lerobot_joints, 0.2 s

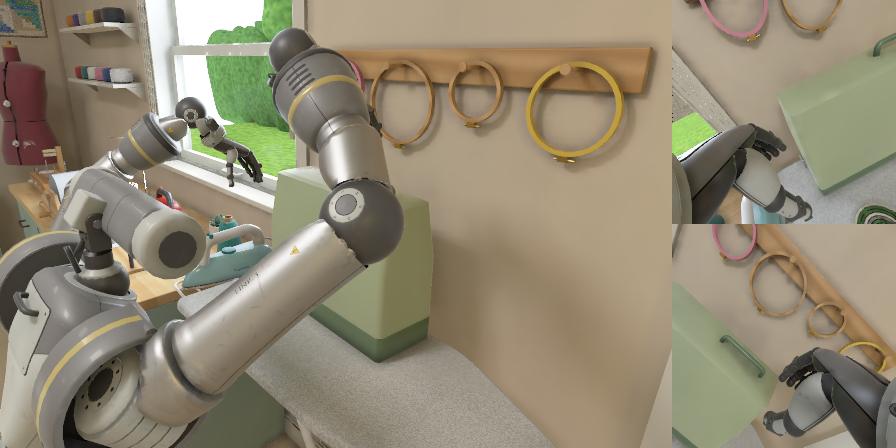R joints 163 30 -76 88 -97 101 -122, 645 -88 1325, 19 -1 -98, 98 -3 19, 40, tips 13 15 104, 18 67 105, 3 69 105, -10 70 102, -23 71 92. L joints 147 67 -78 93 -81 85 -143, 662 314 1187, -3 -32 -95, -100 0 3, 67, tips 13 -1 105, 18 -80 106, 3 -80 105, -10 -82 102, -23 -82 89. Torso joints 129. Camera 81 -680 1478, 63 70 -34, 75 -66 1
{"right_j1.pos": 162.9, "right_j2.pos": 29.5, "right_j3.pos": -76.2, "right_j4.pos": 87.7, "right_j5.pos": -96.9, "right_j6.pos": 101.4, "right_j7.pos": -122.3, "right_grip.pos": 50, "right_thumb_x.pos": 12.9, "right_thumb_y.pos": 15.1, "right_thumb_z.pos": 104.2, "right_index_x.pos": 17.6, "right_index_y.pos": 66.8, "right_index_z.pos": 105.3, "right_middle_x.pos": 3.4, "right_middle_y.pos": 69.5, "right_middle_z.pos": 105.1, "right_ring_x.pos": -10.4, "right_ring_y.pos": 69.7, "right_ring_z.pos": 102.2, "right_little_x.pos": -23.5, "right_little_y.pos": 70.8, "right_little_z.pos": 92.1, "left_j1.pos": 147.4, "left_j2.pos": 67.0, "left_j3.pos": -78.2, "left_j4.pos": 93.3, "left_j5.pos": -80.9, "left_j6.pos": 85.2, "left_j7.pos": -143.2, "left_grip.pos": 83, "left_thumb_x.pos": 12.7, "left_thumb_y.pos": -0.8, "left_thumb_z.pos": 105.4, "left_index_x.pos": 17.7, "left_index_y.pos": -80.0, "left_index_z.pos": 105.8, "left_middle_x.pos": 3.4, "left_middle_y.pos": -80.4, "left_middle_z.pos": 104.9, "left_ring_x.pos": -10.4, "left_ring_y.pos": -81.6, "left_ring_z.pos": 102.1, "left_little_x.pos": -23.4, "left_little_y.pos": -81.6, "left_little_z.pos": 89.1, "t1.pos": 129.1}

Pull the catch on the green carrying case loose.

{"right_j1.pos": 161.4, "right_j2.pos": 27.8, "right_j3.pos": -77.7, "right_j4.pos": 88.4, "right_j5.pos": -101.5, "right_j6.pos": 97.8, "right_j7.pos": -120.1, "right_grip.pos": 56, "right_thumb_x.pos": 12.1, "right_thumb_y.pos": 9.7, "right_thumb_z.pos": 105.0, "right_index_x.pos": 17.6, "right_index_y.pos": 68.2, "right_index_z.pos": 105.6, "right_middle_x.pos": 3.4, "right_middle_y.pos": 68.1, "right_middle_z.pos": 105.3, "right_ring_x.pos": -10.4, "right_ring_y.pos": 68.5, "right_ring_z.pos": 102.2, "right_little_x.pos": -23.4, "right_little_y.pos": 70.5, "right_little_z.pos": 92.2, "left_j1.pos": 141.4, "left_j2.pos": 70.6, "left_j3.pos": -78.6, "left_j4.pos": 91.8, "left_j5.pos": -80.0, "left_j6.pos": 74.8, "left_j7.pos": -147.2, "left_grip.pos": 87, "left_thumb_x.pos": 12.8, "left_thumb_y.pos": 2.5, "left_thumb_z.pos": 105.0, "left_index_x.pos": 17.6, "left_index_y.pos": -81.8, "left_index_z.pos": 105.5, "left_middle_x.pos": 3.4, "left_middle_y.pos": -80.9, "left_middle_z.pos": 104.7, "left_ring_x.pos": -10.5, "left_ring_y.pos": -82.1, "left_ring_z.pos": 102.2, "left_little_x.pos": -23.6, "left_little_y.pos": -82.4, "left_little_z.pos": 89.2, "t1.pos": 128.6}
